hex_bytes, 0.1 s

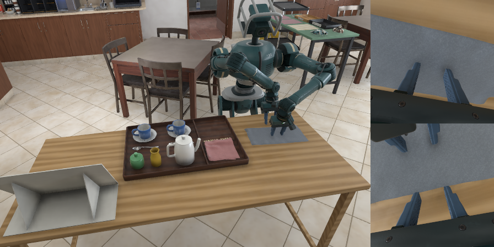R 472 827 1221, 3 97 -22, -100 2 -6, 43. L 482 839 1124, -2 98 21, -100 0 -7, 44. Base. Camera 863, -2 56 83, 100 4 0

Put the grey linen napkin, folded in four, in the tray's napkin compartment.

8008008008008008009B68017FE80D8008008009A0800800800
